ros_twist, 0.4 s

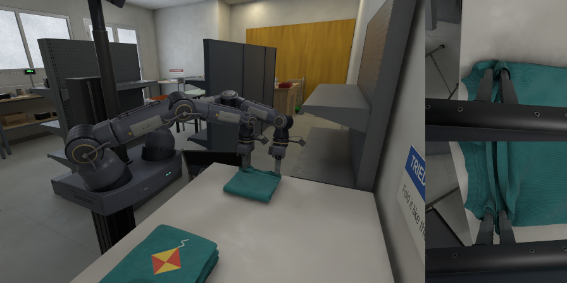R 450 283 834, 0 0 -100, 0 -100 0, 8. L 595 284 834, 0 -25 -97, 10 -97 24, 11. Base. Camera 770 -631 1302, -44 83 -33, 89 46 -3

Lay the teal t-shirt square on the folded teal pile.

right_twist: {linear: {x: -0.001, y: 0.011, z: 0.004}, angular: {x: 0.00, y: 0.00, z: 0.00}}
right_gripper: {position: 0.017}
left_twist: {linear: {x: 0.000, y: 0.012, z: 0.004}, angular: {x: 0.00, y: 0.00, z: 0.00}}
left_gripper: {position: 0.018}
cmd_vel: {linear: {x: 0.000, y: 0.000}, angular: {z: 0.000}}
